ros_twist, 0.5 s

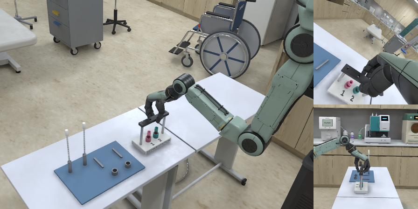R 582 57 884, 0 2 -100, 100 -9 0, 26, tips 19 32 149, 31 76 151, 8 78 150, -13 50 71. Camera -179 942 1742, 54 -63 -56, -71 -69 9

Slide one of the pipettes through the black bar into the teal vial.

twist: {linear: {x: 0.018, y: 0.080, z: 0.143}, angular: {x: 0.00, y: 0.00, z: 0.00}}
gripper: {position: 0.029}
thumb: {thumb_x: 0.002, thumb_y: 0.001, thumb_z: 0.000}
index: {index_x: 0.000, index_y: 0.006, index_z: -0.002}
middle: {middle_x: 0.000, middle_y: 0.002, middle_z: 0.000}
ring: {ring_x: 0.000, ring_y: -0.003, ring_z: 0.015}
